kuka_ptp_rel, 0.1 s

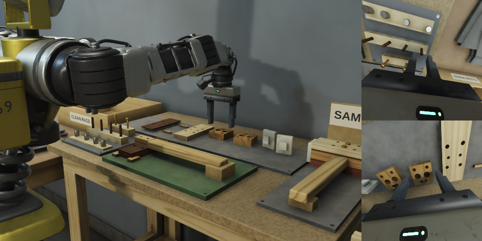R joints 95 0 -112 30 112 -83 25, 608 -83 921, 0 0 -100, -5 100 0, 69. L joints 110 69 -108 123 -84 87 -127, 358 275 954, 0 0 -100, 0 100 0, 24. Torso joints 387. Base. Camera -303 -725 1220, 72 65 -26, 67 -75 -1

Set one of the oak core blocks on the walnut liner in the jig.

R: PTP_REL {A1 -1.00, A2 -0.37, A3 0.08, A4 -0.84, A5 -0.41, A6 0.56, A7 -0.35}
